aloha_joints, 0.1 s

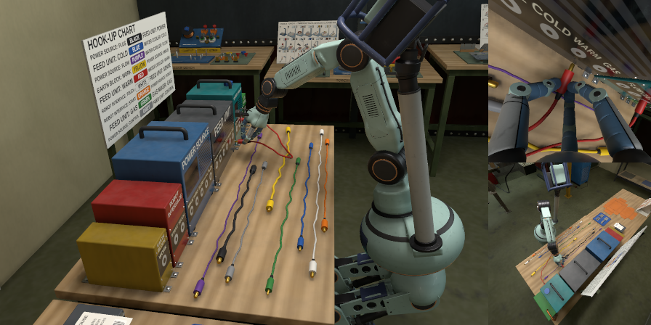R joints 26 2 110 23 28 45, 494 -205 78, 49 -13 -86, 0 -99 15, 7, tips 0 -24 145, 5 1 147, -5 2 147. Torso joints 82. Base. Camera 200 1225 719, 19 -87 -46, -98 -18 -5
[0.462, 0.038, 1.920, 0.401, 0.485, 0.792, 0.05, 0.000, -0.024, 0.145, 0.005, 0.001, 0.147, -0.005, 0.002, 0.147, 0.082, 0.000, 0.000, 0.000]

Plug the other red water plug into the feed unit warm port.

[0.457, 0.043, 1.911, 0.383, 0.485, 0.820, 0.16, 0.000, -0.006, 0.137, -0.022, -0.013, 0.125, 0.022, -0.013, 0.125, 0.082, 0.000, 0.000, 0.000]
